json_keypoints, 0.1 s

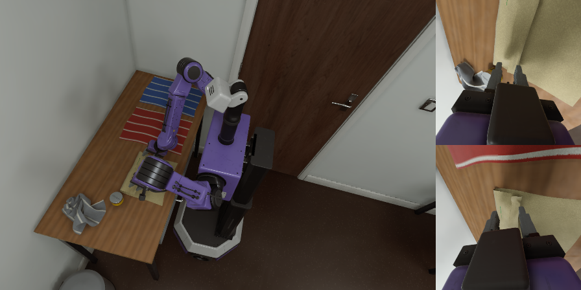R 412 -16 179, 50 -1 -87, -86 -10 -49, 44. L 421 164 171, 51 -1 -86, -86 1 -51, 29. Base. Camera 81 652 1365, 0 -58 -82, -97 -19 14
{"right": {"points": [352.6, -15.2, 283.6, 440.1, -13.1, 195.4, 384.6, -19.5, 163.6]}, "left": {"points": [360.6, 164.7, 274.8, 400.4, 164.4, 159.0, 442.3, 163.7, 183.6]}, "base": [0.0, 0.0, 0.000]}

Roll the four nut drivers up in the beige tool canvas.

{"right": {"points": [374.7, -15.6, 302.3, 449.9, -9.4, 204.1, 395.6, -23.3, 180.5]}, "left": {"points": [379.0, 170.7, 293.3, 406.9, 171.1, 174.1, 451.0, 170.2, 194.3]}, "base": [0.1, 0.0, 0.000]}
